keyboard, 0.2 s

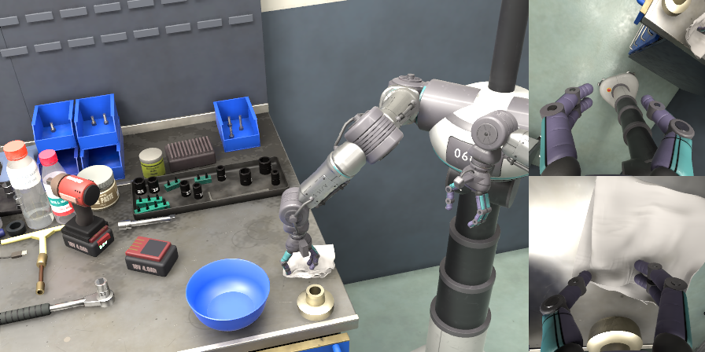R 17 972 998, 4 100 2, 94 -5 32, 41, tips 0 -30 96, 8 22 97, -8 21 97. L 314 753 891, -23 97 -12, -59 -5 80, 45, tips 0 29 96, 8 -27 97, -8 -28 97. Camera 985, -4 58 81, 100 7 0

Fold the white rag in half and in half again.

R> r2 thumb 0 6 -1 index 0 -6 -1 middle 0 -5 -1
